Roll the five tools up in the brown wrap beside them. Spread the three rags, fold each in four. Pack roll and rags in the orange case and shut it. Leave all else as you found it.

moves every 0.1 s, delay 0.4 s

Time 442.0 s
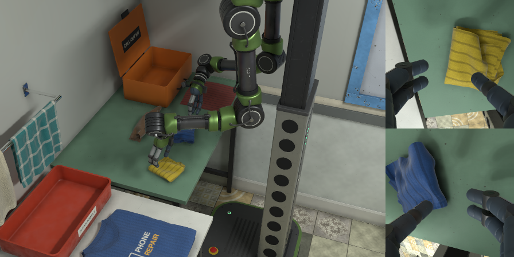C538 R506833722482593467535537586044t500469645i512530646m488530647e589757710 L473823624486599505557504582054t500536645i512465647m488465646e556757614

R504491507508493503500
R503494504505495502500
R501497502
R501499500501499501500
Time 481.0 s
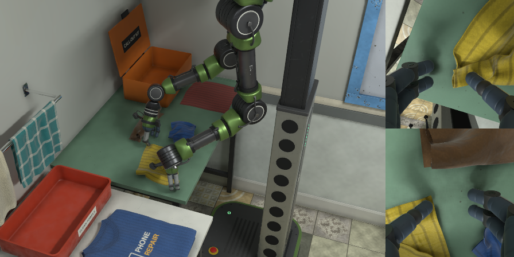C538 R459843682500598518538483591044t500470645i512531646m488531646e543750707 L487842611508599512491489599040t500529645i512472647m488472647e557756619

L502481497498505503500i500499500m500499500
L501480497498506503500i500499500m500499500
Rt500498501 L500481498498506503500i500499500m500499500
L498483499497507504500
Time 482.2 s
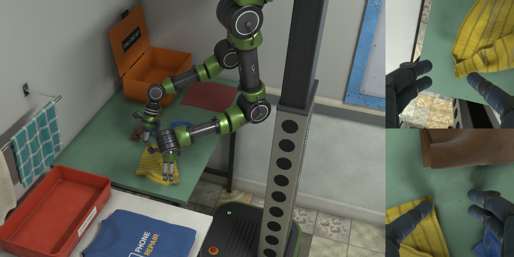C538 R459843682500598518538483591044t500469646i512531646m488531646e543750707 L481829611496600502518499598044t500531645i512470647m488470647e560756619

L474500509495514507500
L473502509495513506500
L472505510496513505500
L471506510496512504500
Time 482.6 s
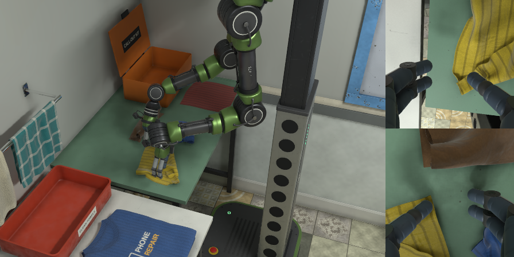C538 R459843682500598518538483591044t500469646i512531646m488531646e543750707 L473828613489599498535506594044t500531645i512470647m488470647e557756616

Rt500496501 L471507510495512503500
L472508510495511503500
L476507509496509503500
L482505507497507502500
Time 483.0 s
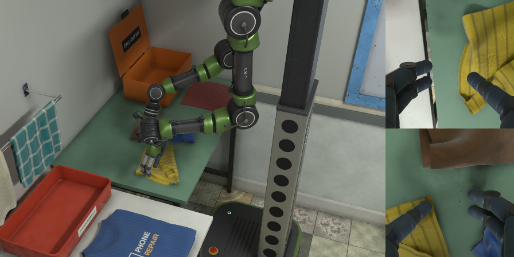C538 R459843682500598518538483591045t500469645i512531646m488531646e543750707 L463829616481598495549514586044t500531645i512470647m488470647e551757614

L490502504
hold
hold
hold
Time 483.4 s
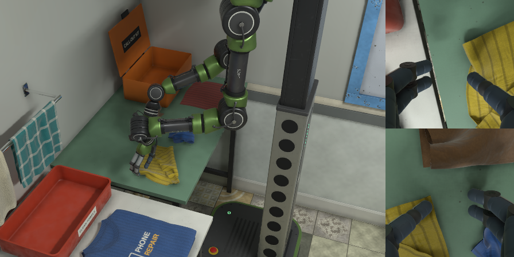C538 R459843682500598518538483591045t500469645i512531646m488531646e543750707 L453832619477597492559521578044t500531645i512470647m488470647e541758613

L499502501500501501500
L496504502500502501500
Rt500496501 L493508504500503500500
L491510505500504500500
L492512505499504500500
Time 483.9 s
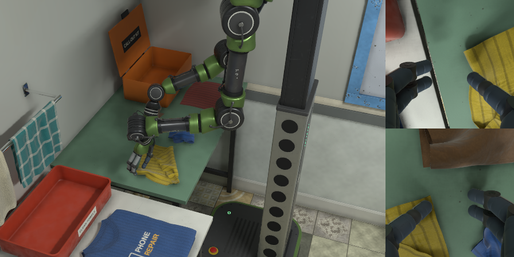C538 R459843682500598518538483591045t500469645i512531646m488531646e543750707 L451832620476597491561522576044t500531645i512470647m488470647e539758613

Rt500496501 L492512505
Rt500495501 L494511504500503500500
Rt500495502 L496510502500502501500
L498508501
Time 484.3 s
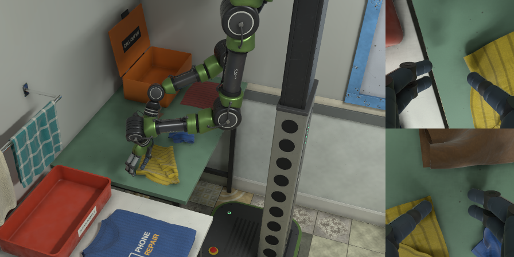C538 R459843682500598518538483591045t500469645i512531646m488531646e543750707 L449835621476597492563522574044t500531645i512470647m488470647e536758613

L500508501
L500507501500500500500
L501508500
L501506500
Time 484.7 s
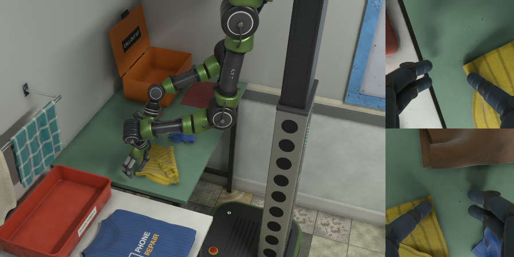C538 R459843682500598518538483591045t500469645i512531646m488531646e543750707 L446839623475597493566522572044t500531645i512470647m488470647e532757613

L500504500
Rt500495500 L499502499500501500500
L496502498
Rt500495500 L493502497499502500500t500501501
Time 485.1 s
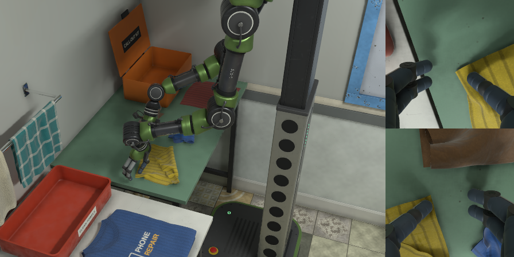C538 R459843682500598518538484591045t500469646i512531646m488531646e543750707 L446842623475597492566523572044t500531645i512470647m488470647e530757613

L490501496499503501500t500502501
L489501496499504501500
R502502500 L488502495499504501500
L488502495499504500500
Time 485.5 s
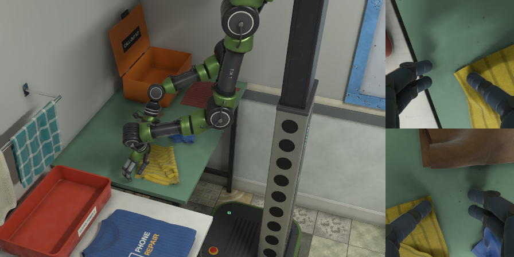C538 R459843682500598518538484591045t500468646i512531646m488531646e543750707 L446843623475597493566522571043t500530645i512470647m488470647e529757613

L489502495499504500500
L488502495499504501500
L489502495498503501500
L488502495498503501500
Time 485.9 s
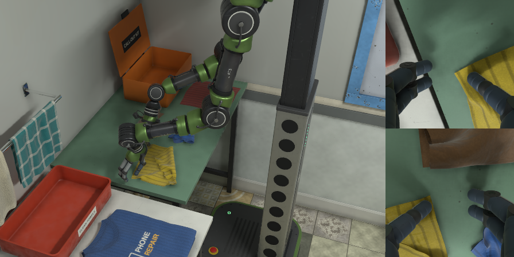C538 R459843682500598518538483591045t500468645i512531646m488531646e543750707 L441843621474596494570523568044t500531645i512470647m488470647e524756613

L489502495498503501500
L490502495499503501500
Rt500499500 L492503496499503501500t500498501
Rt500501500 L495503496t500496501
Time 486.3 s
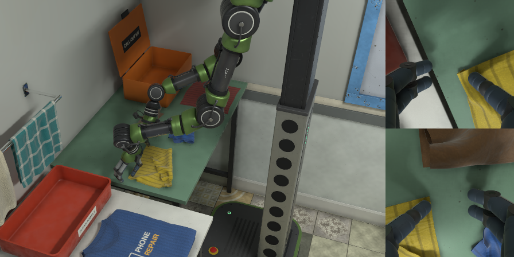C538 R459843682500598518538484591047t500467645i512531646m488531646e543750707 L438843620474596495572523565046t500533645i512470647m488470647e520755612

Lt500495500
Rt500503500 Lt500494500
Lt500493499
Rt500504500 Lt500493499
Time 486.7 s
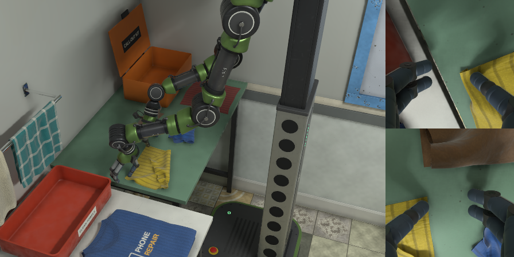C538 R459843682500598518538484591049t500464646i512531646m488531646e543750707 L434843619474596495575523562048t500535646i512470647m488470647e516754612

Rt500505500 Lt500492499
R502500501501501499500t500506500
R502496501t500506500 Lt500492500
R502492500501502499500t500507500
R502486497501503500500t500502500 Lt500497500
R502485494500504500500t500499500
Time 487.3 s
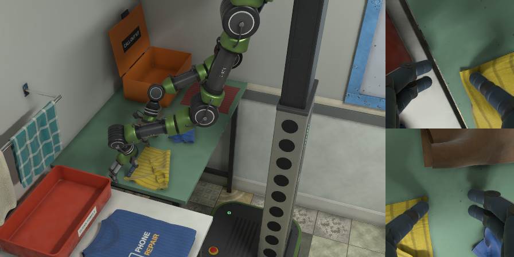C538 R459843682499598518538484591049t500465646i512531646m488531646e543750707 L434843619474597496575523562047t500534646i512470647m488470647e515754612

R502485491500504500500t500495500i500503500m500502500 Lt500502500
R502487486500505499500 Lt500503500
R503490480501507498500t500496500i500503500m500503500 Lt500505501
R503492474501508497500t500495500i500504500m500504500 Lt500505501
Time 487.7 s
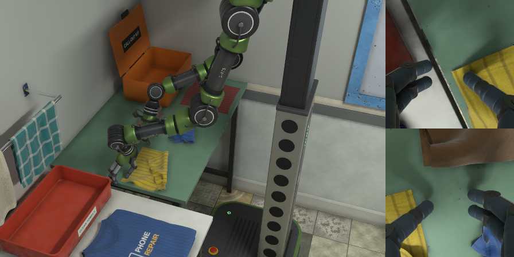C538 R460841682501598518540483590043t500471646i512531646m488531646e544750707 L433843618474596495575524562038t500526645i512470647m488470647e515754612

R504494470501509496500m500504500 Lt500506501
R504495468501509496500t500494499i500506500m500506500 Lt500507501
R505496467501509496500t500496500i500504501 Lt500507501
R505497468501508497500t500494500i500506500m500506500 Lt500507501
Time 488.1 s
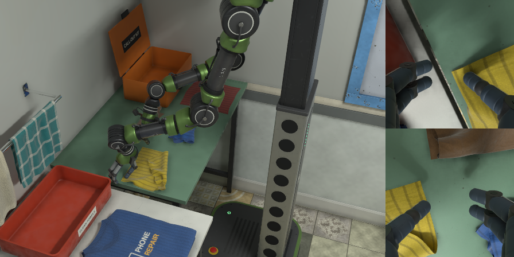C538 R460836677503598519545482587049t500466646i512533646m488532646e545751706 L433843618473596495575524561039t500526645i512470647m488470647e516754612

R505499471501507497500t500497500i500504500 Lt500507501
R504502476500506498500t500497500i500504500m500504500 Lt500507501
R503505481500504498500i500502500 Lt500507501
R503509486500503499500
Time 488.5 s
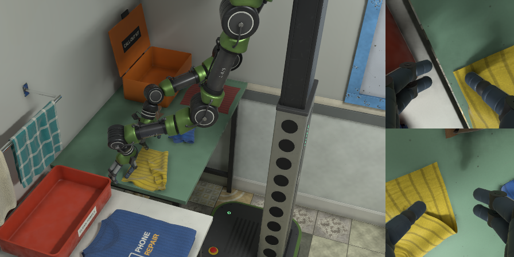C538 R461835666510598519554478581061t500460645i512538647m488538646e541748700 L433843618473596495575524561041t500528645i512470647m488470647e516754612

R503511490 Lt500507502
R503512494
R502510496
R502508498 Lt500507501
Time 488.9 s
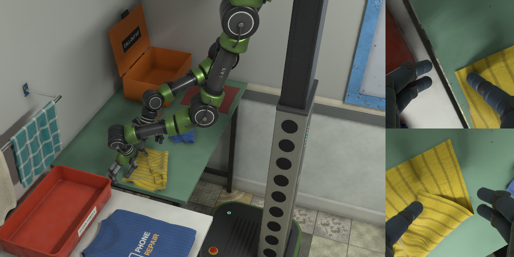C538 R462835657514597519559476577069t500457645i512543647m488543646e537745695 L433843618473596495575524561043t500530645i512470647m488470647e516754612

R501506499
R501505500
R501504500
hold
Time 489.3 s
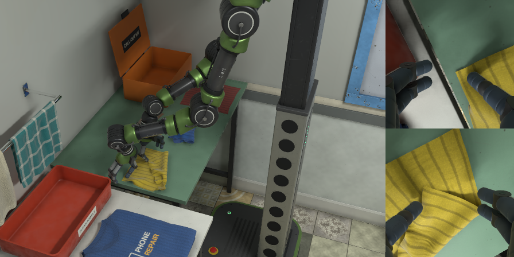C538 R463840653515597519560475576070t500456645i512543647m488543646e533742691 L433843618473596495575524561044t500531646i512470647m488470647e515754612

hold
hold
hold
hold
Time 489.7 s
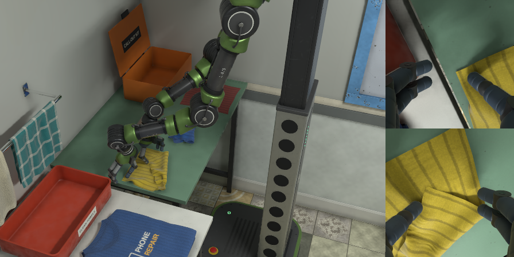C538 R463842653515597519560475576070t500456645i512543647m488543646e532741691 L433843618473596495575524562044t500532646i512470647m488470647e515754612

R503499501
R504499502t500499500
R507499502
R508499503
R510500503
R509500503
R509500503
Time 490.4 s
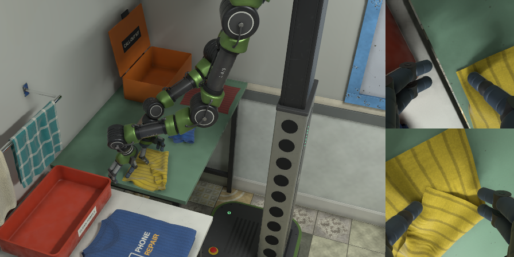C538 R464842653515597519560476576070t500456645i512543647m488543646e533742691 L433843618473596495575524562045t500532646i512470647m488470647e515754612

R509499503
R510499503
R510499503t500501500
R509500503 Lt500506501
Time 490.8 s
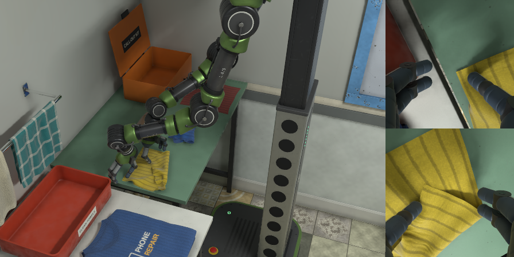C538 R466842654515597519560476576070t500455645i512543647m488543646e536744693 L433843618473596495575524562045t500532646i512470647m488470647e515754612

R509500504
R509499503
R510500503
R508499503
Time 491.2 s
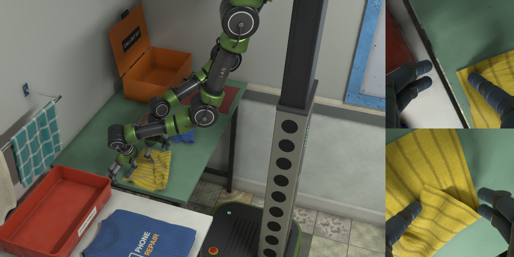C538 R469842655515597519560476576070t500455645i512543647m488543646e540746695 L433843618473596495575524562045t500532646i512470647m488470647e515754612

R506500502
R504500502
hold
hold
